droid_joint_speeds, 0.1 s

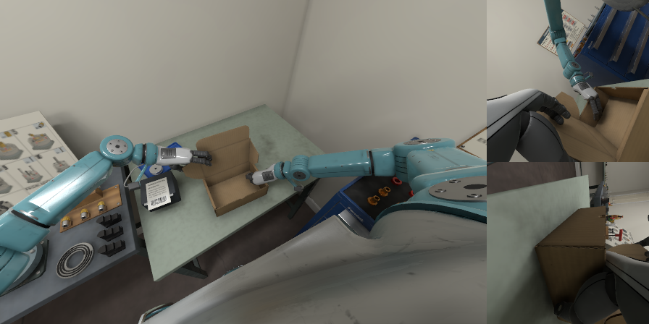R joints 38 62 -77 101 57 -4 -58, 445 -246 18, 67 -2 -74, 5 100 2, 4, tips 14 35 124, 20 53 123, 4 55 123. L joints 64 22 -72 75 114 -52 -84, 486 -33 164, 15 -42 -90, 31 88 -36, 78, tips 15 0 124, 21 -93 125, 4 -93 125. Torso joints 367. Base. Head -26 52. Camera 115 -32 616, 56 -27 -79, -43 -90 0

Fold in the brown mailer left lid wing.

[0.06, 0.00, -0.08, -0.02, 0.03, 0.03, 0.00, 1.00, 0.000, 0.000, 0.000, 0.000, 0.000, 0.000, 0.000, 0.000, 0.000, 0.29, 0.19, -0.69, 0.74, -1.21, 0.96, 2.18, 0.19, 0.000, 0.000, 0.000, 0.000, 0.000, 0.000, 0.000, 0.000, 0.000, 0.000, 0.000, 0.000, 0.00, 0.00, 0.00]
